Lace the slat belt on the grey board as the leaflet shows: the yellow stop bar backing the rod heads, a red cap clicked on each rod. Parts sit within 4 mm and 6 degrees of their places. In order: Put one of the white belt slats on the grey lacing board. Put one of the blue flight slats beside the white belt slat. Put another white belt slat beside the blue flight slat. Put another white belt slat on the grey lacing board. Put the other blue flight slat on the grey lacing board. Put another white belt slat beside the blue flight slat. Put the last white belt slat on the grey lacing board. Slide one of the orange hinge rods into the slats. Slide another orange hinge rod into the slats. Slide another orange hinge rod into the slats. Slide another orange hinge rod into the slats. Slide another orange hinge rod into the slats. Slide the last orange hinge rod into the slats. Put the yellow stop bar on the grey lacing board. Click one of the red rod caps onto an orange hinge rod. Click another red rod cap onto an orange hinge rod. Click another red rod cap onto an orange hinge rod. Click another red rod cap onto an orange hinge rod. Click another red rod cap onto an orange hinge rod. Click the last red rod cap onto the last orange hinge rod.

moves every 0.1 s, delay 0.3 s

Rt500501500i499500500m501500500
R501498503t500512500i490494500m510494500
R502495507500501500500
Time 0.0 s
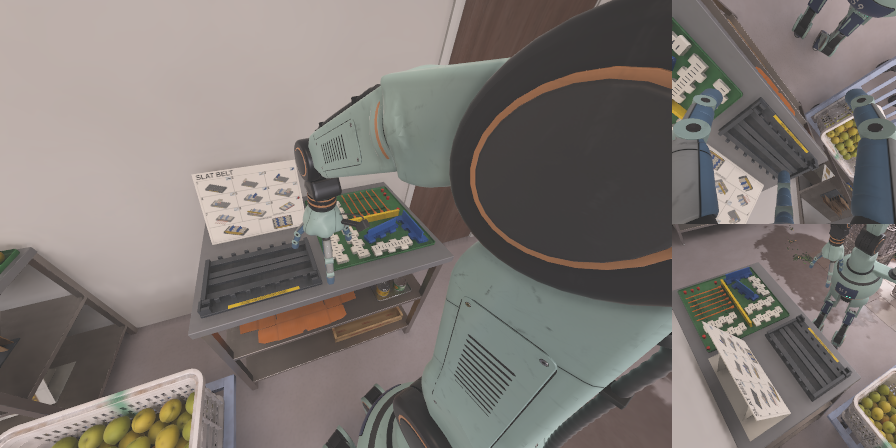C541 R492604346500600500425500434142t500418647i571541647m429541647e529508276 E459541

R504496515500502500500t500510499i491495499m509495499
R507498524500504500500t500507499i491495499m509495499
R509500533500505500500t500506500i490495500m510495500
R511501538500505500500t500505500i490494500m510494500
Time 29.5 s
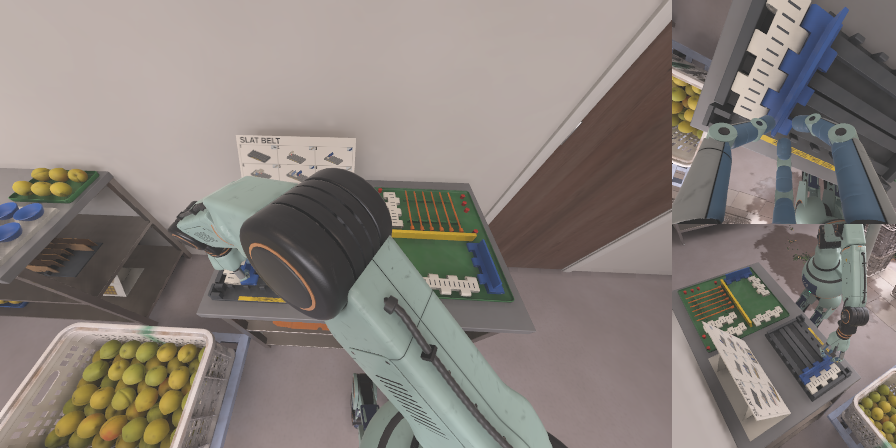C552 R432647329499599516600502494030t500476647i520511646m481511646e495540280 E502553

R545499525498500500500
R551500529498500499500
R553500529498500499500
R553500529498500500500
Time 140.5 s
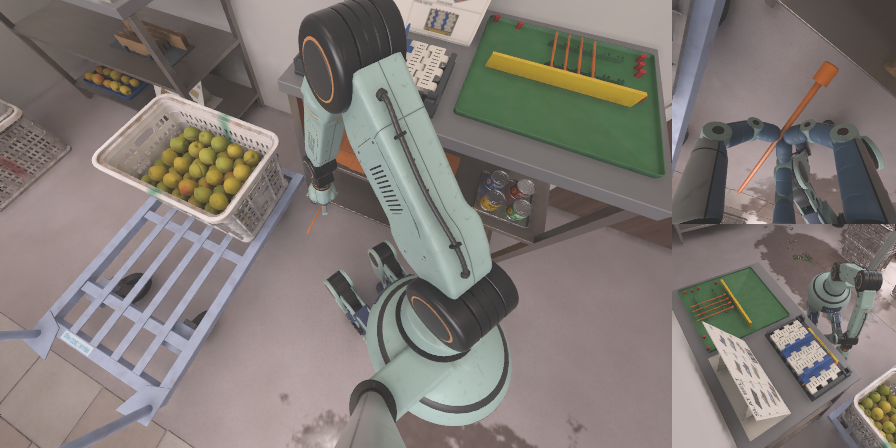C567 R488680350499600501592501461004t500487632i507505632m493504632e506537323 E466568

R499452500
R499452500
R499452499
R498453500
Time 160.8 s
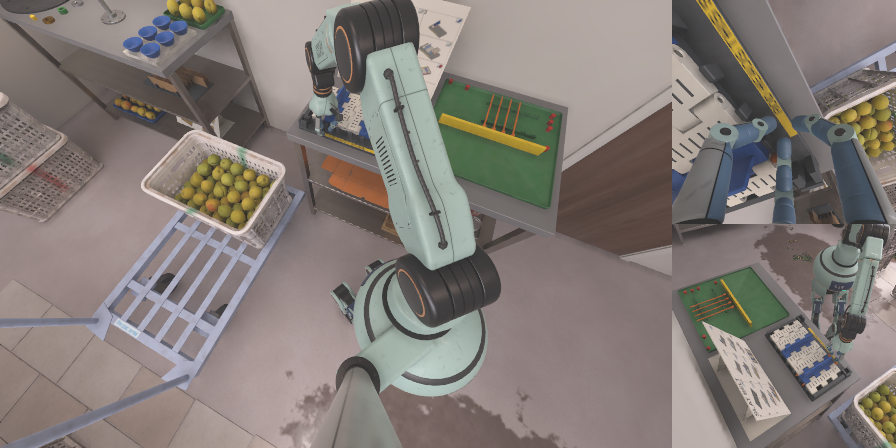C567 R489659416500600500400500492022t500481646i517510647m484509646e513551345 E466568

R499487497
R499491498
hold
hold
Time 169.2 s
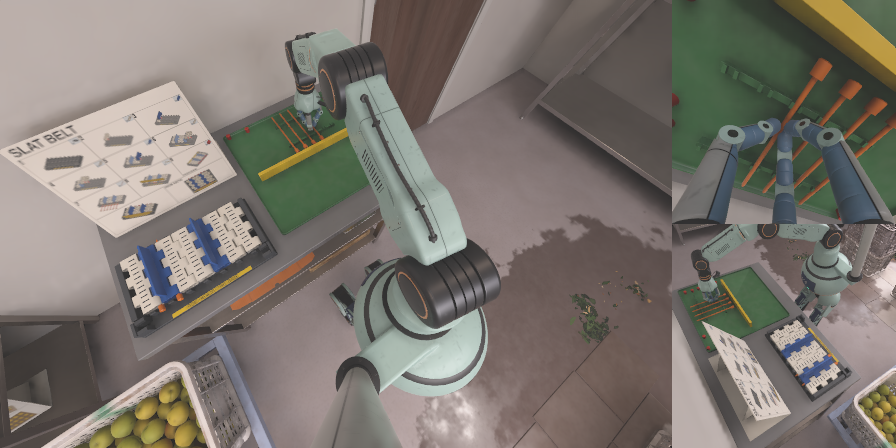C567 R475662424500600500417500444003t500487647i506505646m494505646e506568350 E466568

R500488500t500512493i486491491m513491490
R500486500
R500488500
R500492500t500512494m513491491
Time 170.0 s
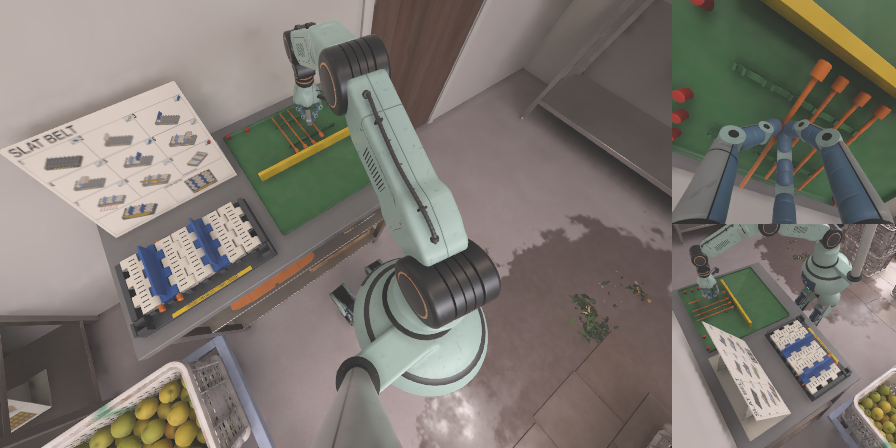C567 R475656424500600500417500444002t500488646i506504646m494504646e506564349 E466568

hold
R500487499
R499474495
R494468480
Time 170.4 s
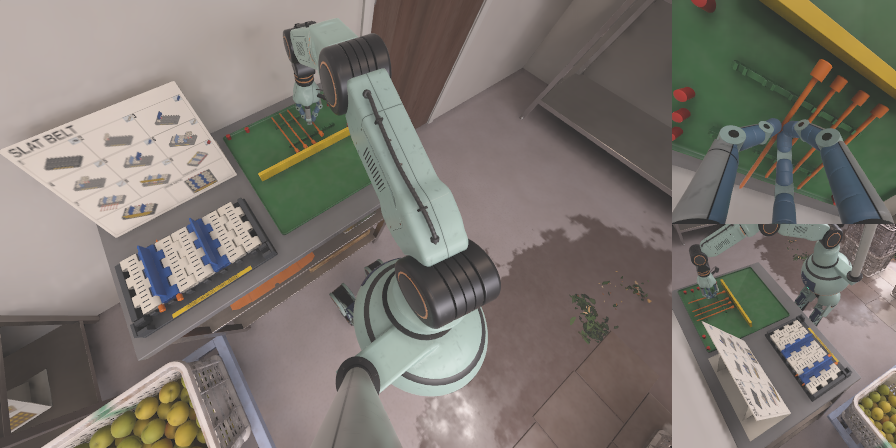C567 R475656424500600500417500444002t500488647i506504646m494504646e506564349 E466568

R488471463
R484481450
R482493443
R481499439
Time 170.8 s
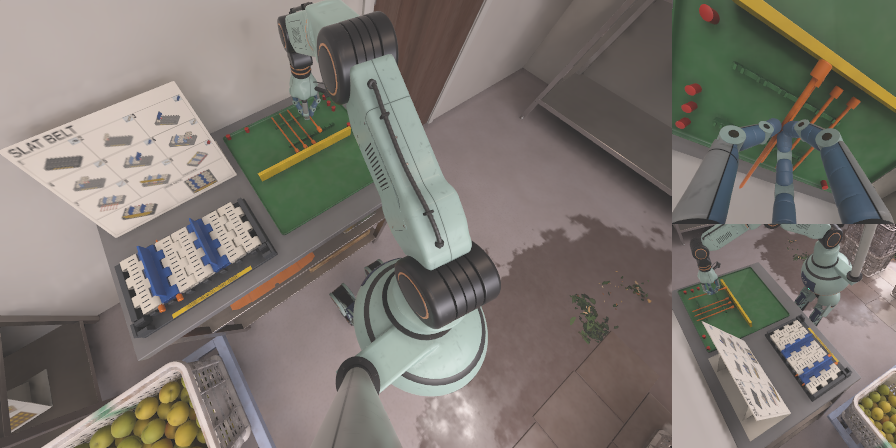C567 R471643413500600501417500444002t500488647i505504646m494504646e506550342 E466568

R481500438498499499500
R481500438
R481500439
R481499440
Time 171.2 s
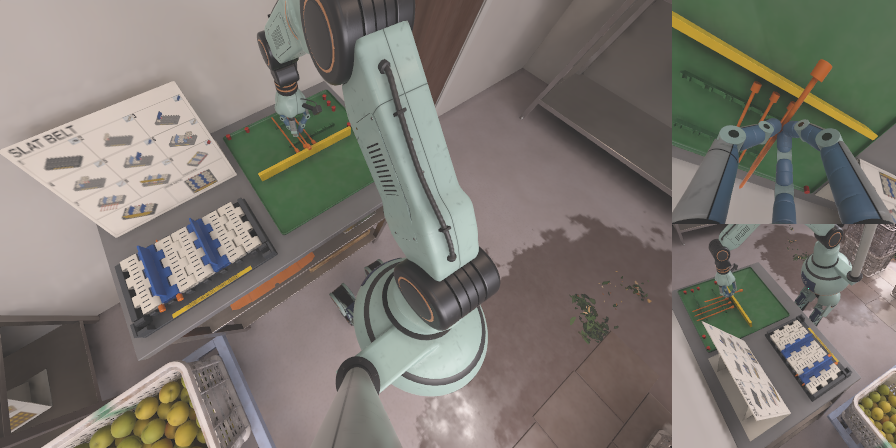C567 R464642390501600500417501444002t500488647i505504646m494504646e503534328 E466568

R481499438
R481500438
R481500440
R481500439
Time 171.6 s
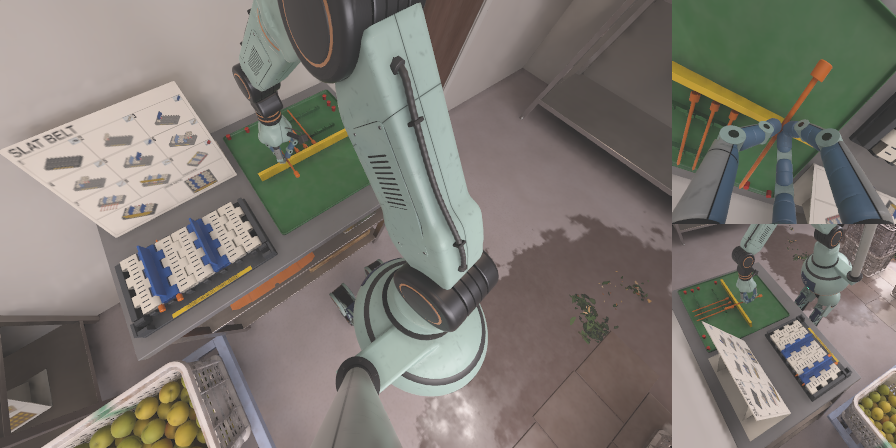C567 R456642363501600500417501444002t500488647i505504646m494504646e501524315 E466568

R481500439
R481500438
R480500439498499500500
R480500438
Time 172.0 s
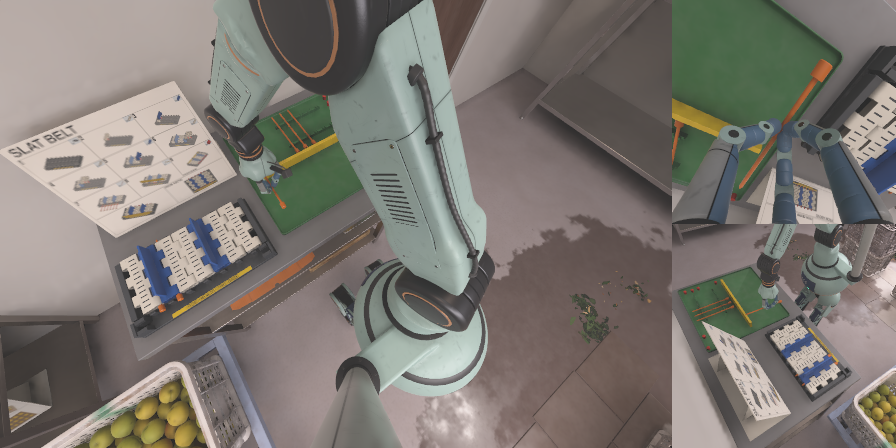C567 R448642336501600500417501444002t500488647i505504646m494504646e499519303 E466568

R481500439
R481500439
R481500439
R480500439
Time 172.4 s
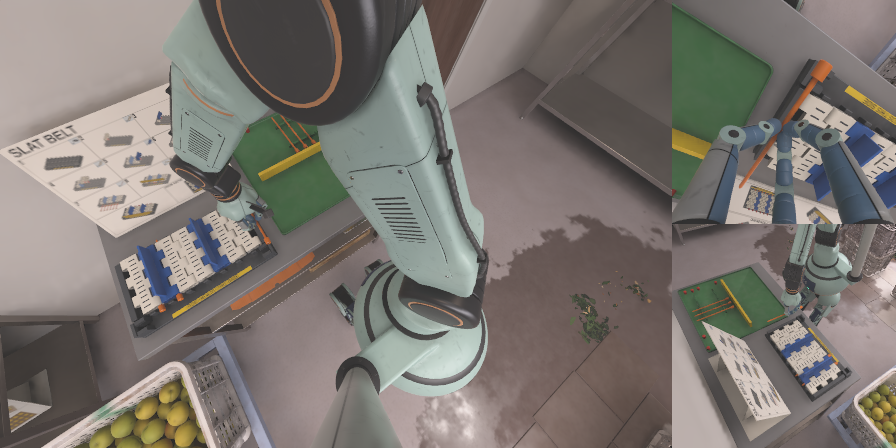C567 R440642309501600499418501443002t500488647i505504646m494504646e496517293 E466568

R480500439
R481500439
R480500439
R480501439498499500500
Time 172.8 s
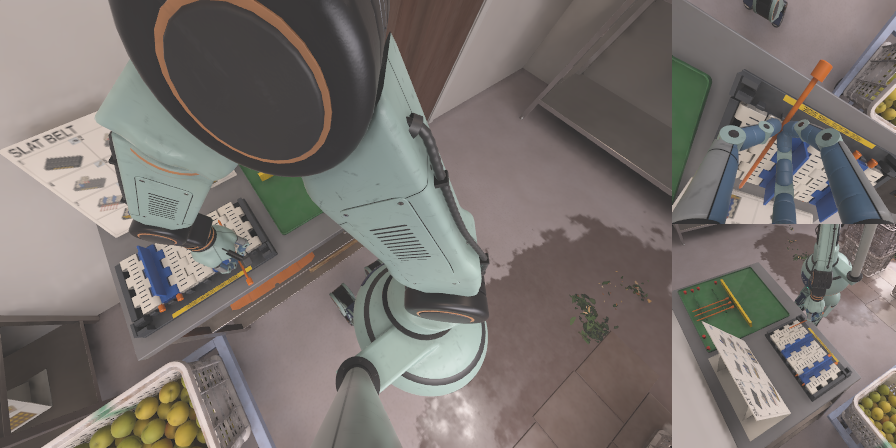C567 R431642282501600499418501443002t500488647i505504646m494504646e491517283 E466568

R481505441
R484520449
R487534461
R492536478
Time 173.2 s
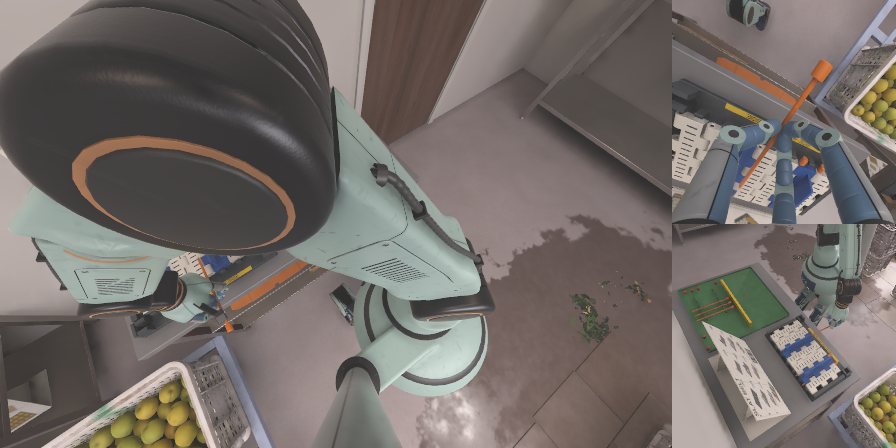C567 R422644253502600498418500442002t500488647i505504646m494504646e484521271 E466568

R497530493
R499518500
R499508501
R499503500
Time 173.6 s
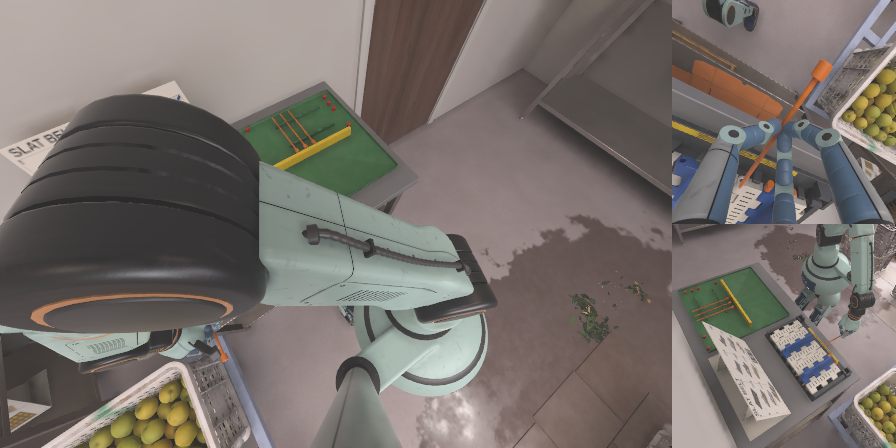C567 R420658245502600498418500442002t500488647i505504646m494504646e474530265 E466568

R500501500
hold
hold
R497499504500499499500
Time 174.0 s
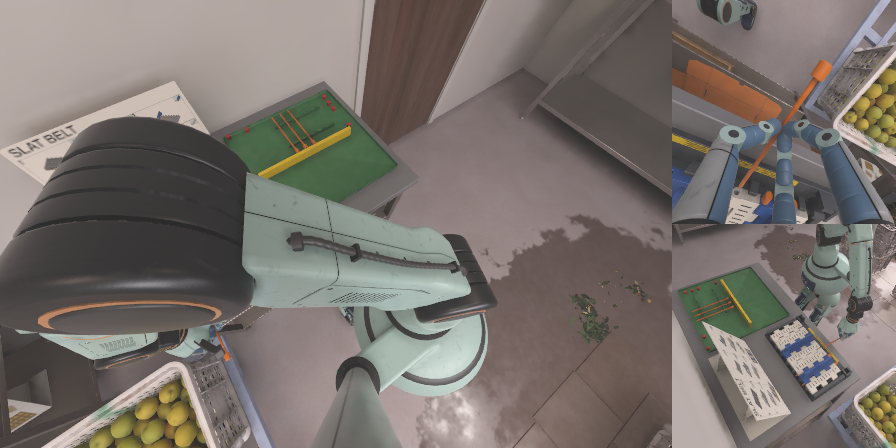C567 R420659245501600498418500442002t500488647i505504646m494504646e473531265 E466568

R495499508
R494500509499499499500
R494500508
hold
hold
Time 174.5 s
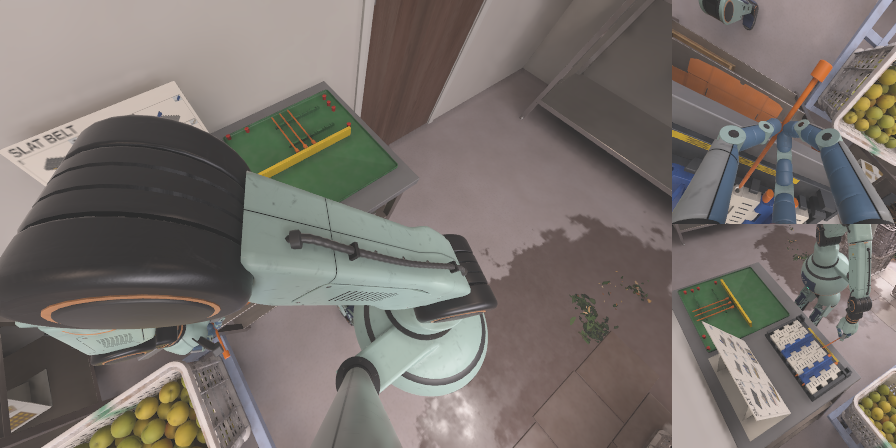C567 R418658247502600497419500441002t500488647i505504646m494504646e472532266 E466568

hold
R495500507
R490500515
R488500518
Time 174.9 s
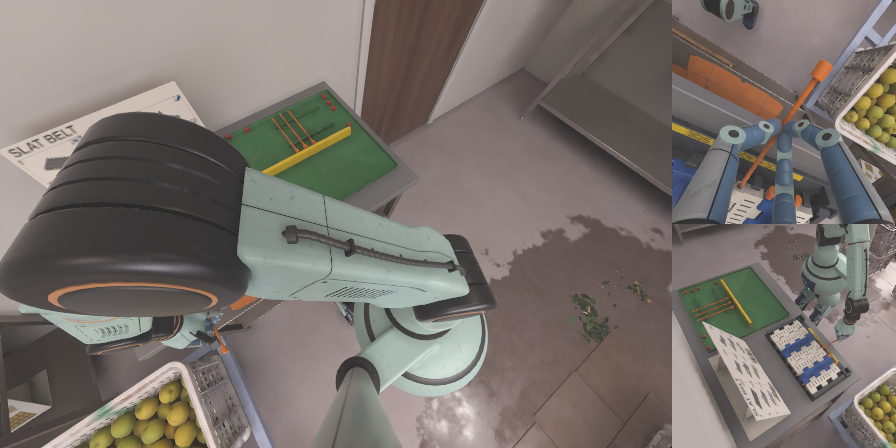C567 R417658249503600497419500441002t500488647i505504646m494504646e472532267 E466568

R488500517
R488500518
R488500518
R487500518
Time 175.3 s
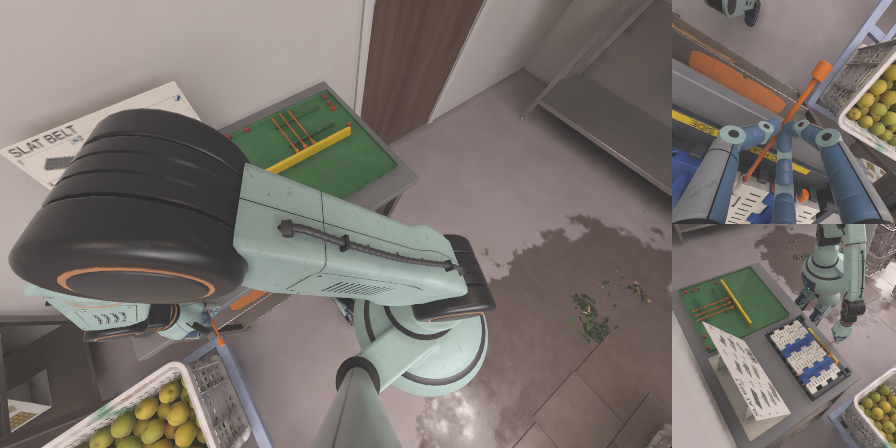C567 R413658255503600496419500441002t500488647i505504646m494504646e470534270 E466568

R489500516501500500500
R493500510
hold
hold
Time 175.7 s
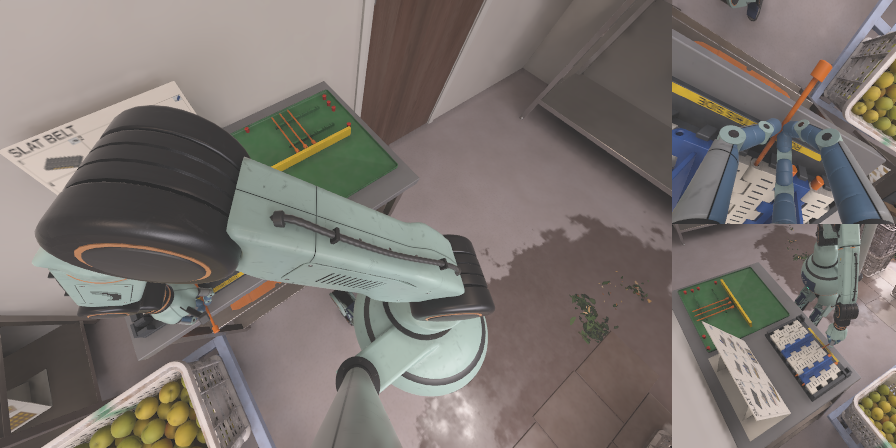C567 R408658263503600497419500441002t500488647i505504646m494504646e468537273 E466568

hold
hold
R501500499i487492491m513492491
Rt500508495i493495494m508495494
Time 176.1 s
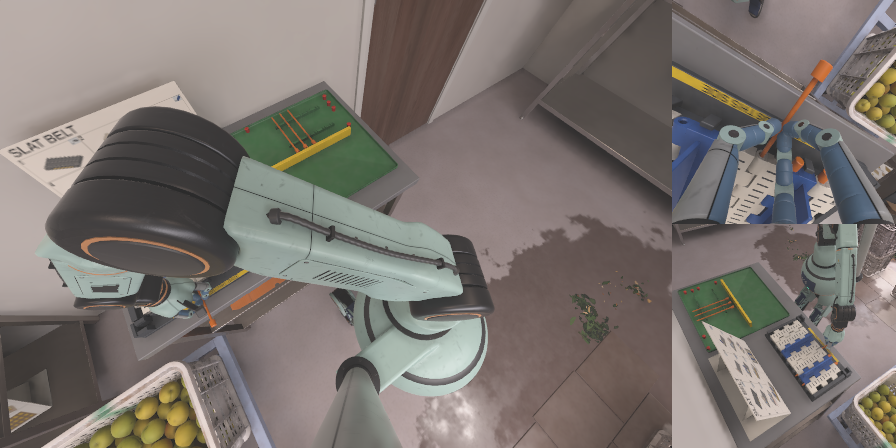C567 R407658264503600497419501441002t500488647i505504646m494504646e468537274 E466568

Rt500500499i503501499m498501499
R500498499t500494500i510505501m491505501
R502489496500499500500t500494500i511505501m490505501
R506482490500496500500t500494500m491504501
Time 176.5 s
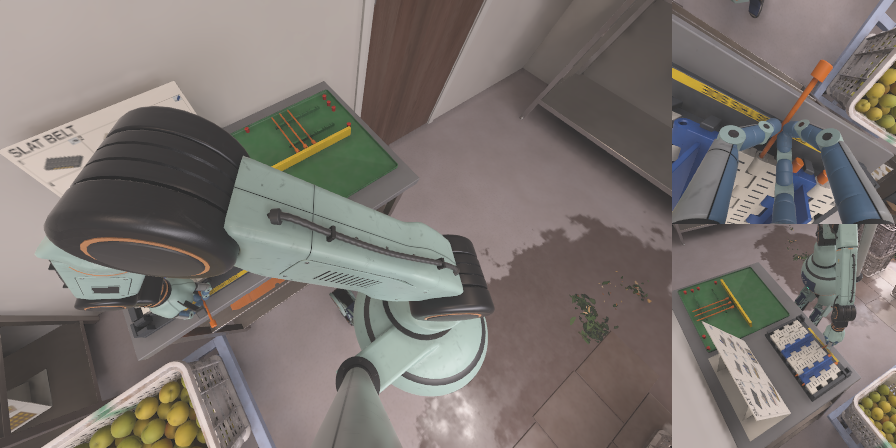C567 R407658264503600497419501441005t500486646i507505645m493505645e468537274 E466568

R513486476500486501500t500498500i504502501m496502501
R520496462501477502500
R524500454501473502500
R523502457501474501500
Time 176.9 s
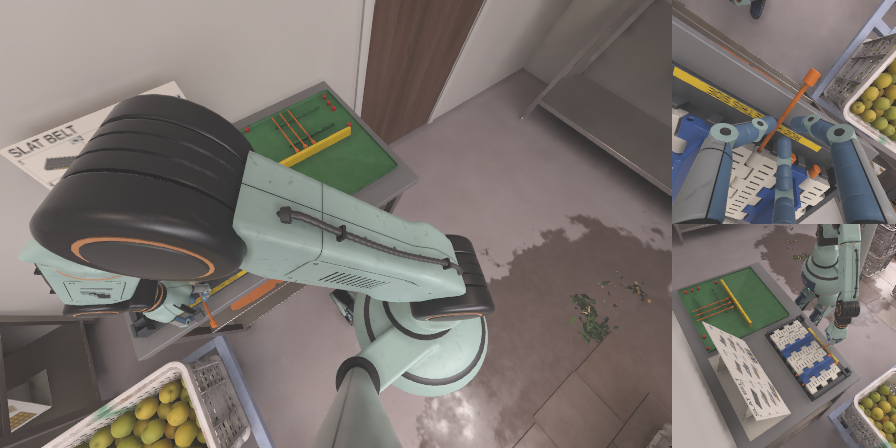C567 R410653258502600498425500433022t500480646i516509646m484509646e472533271 E466568

R516510470501481501500
R506518487500490500500
R494514507500496500500
R485505522
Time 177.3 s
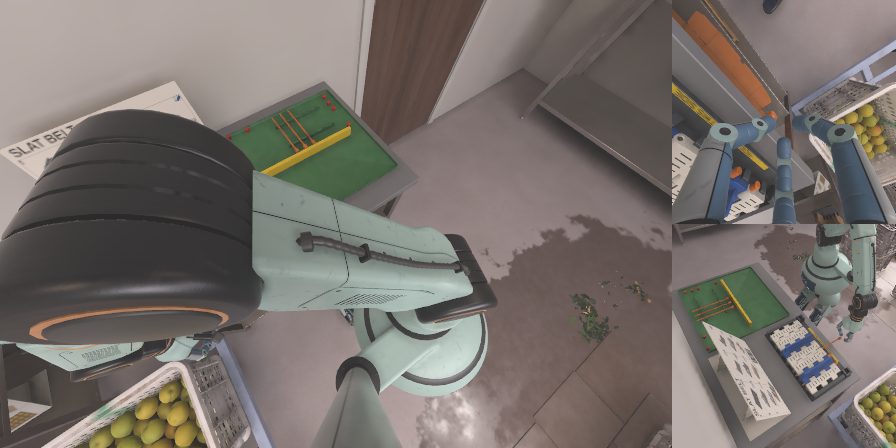C567 R419655242500600500453500412023t500481646i517510647m483510647e474530262 E466568

R481500528
R480500529
R481500528500500500500
R482500528
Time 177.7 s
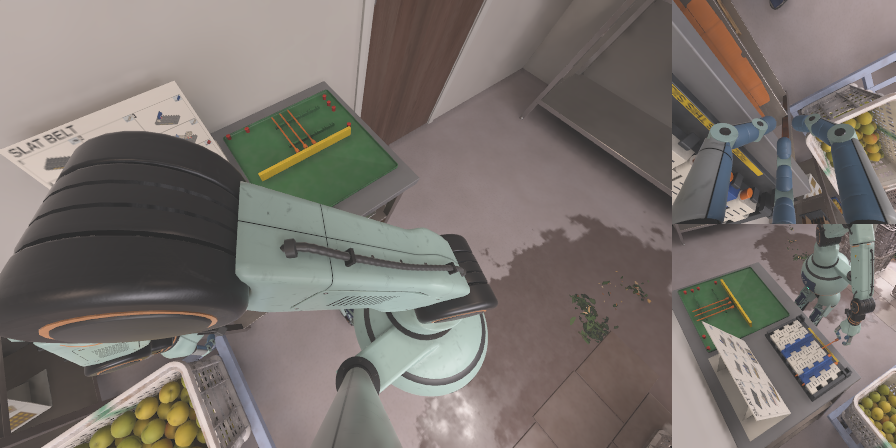C567 R414658248500600500457500410022t500481646i517510647m484510647e471533265 E466568

R483500525
R486500520
R490500515
R493500510
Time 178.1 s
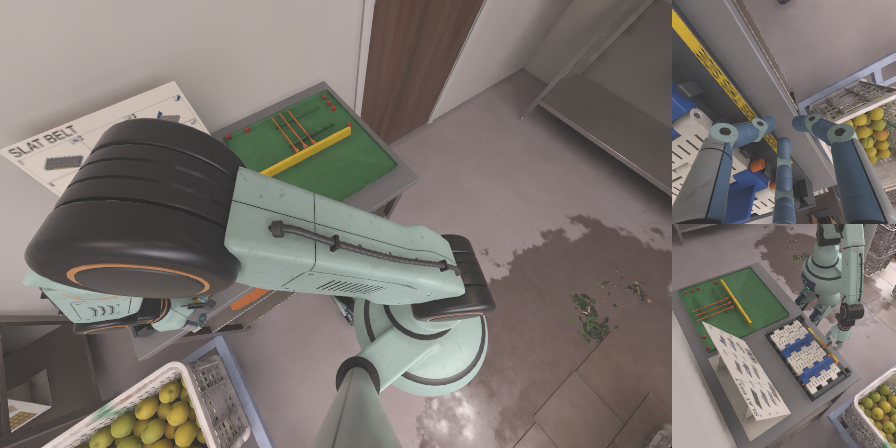C567 R406658260500600500457500410022t500481646i517510647m484510647e468537271 E466568

hold
R499499501
R501494498
R503489496
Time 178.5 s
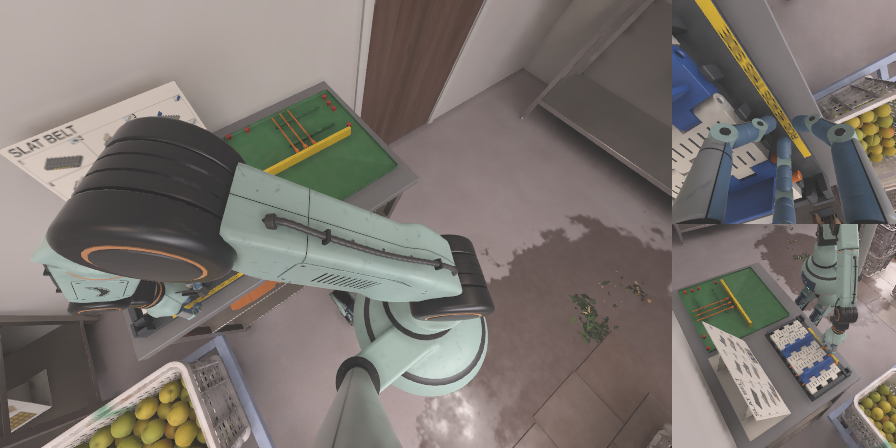C567 R403658265500600500457500410022t500481646i517510647m484510647e467539273 E466568

R503487496
R502487497
R500491498
hold
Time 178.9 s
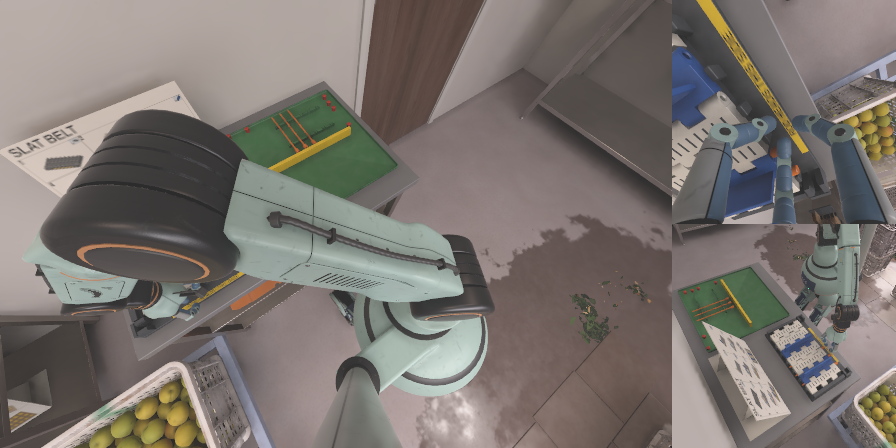C567 R404654264500600500457500410022t500481646i517510647m484510647e469536272 E466568

hold
hold
R509497505
R519494511500501500500
R532495519500503500500
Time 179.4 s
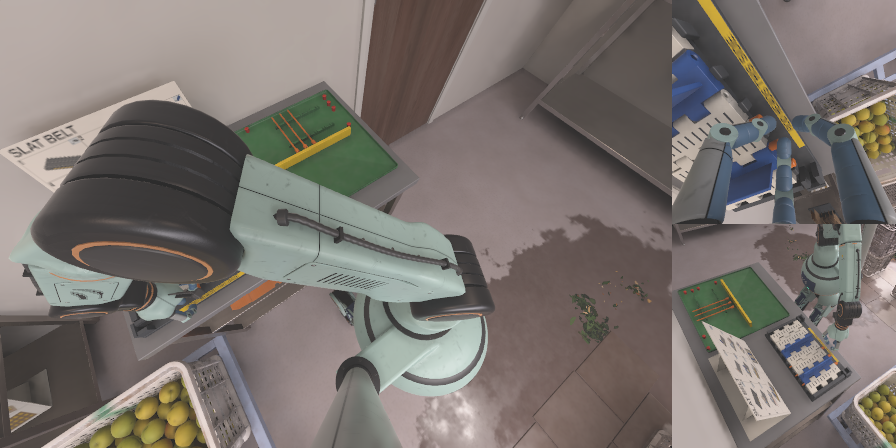C567 R404652263500600500457500410022t500481646i517510647m484510647e470535272 E466568

R542498526500504500500
R547499532500504500500
R548499536500505499500
R545500539500505499500
